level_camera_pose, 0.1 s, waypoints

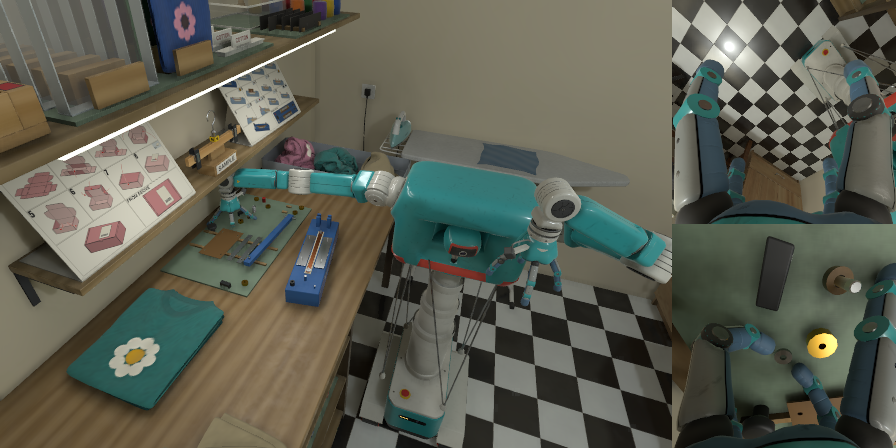R -387 946 1306, 1 100 0, 27 0 -96, 26, tips 0 -20 111, 92 0 112, 0 19 111, -94 0 110. L 452 609 657, 0 100 -1, -95 0 31, 126, tips 0 73 123, 73 0 123, 0 -73 123, -73 0 123. Base. Camera 1773, 2 58 81, 100 -4 0
R403737576501600500527500404026t500500500i500500500m500500500r500500500 L613652414500600499405500531126t500500500i500500500m500500500r500500500 B500500500

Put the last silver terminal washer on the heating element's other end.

R403737576501600501527500404016t500505500i504500496m500495500r497500497 L613652414500600500405500531126
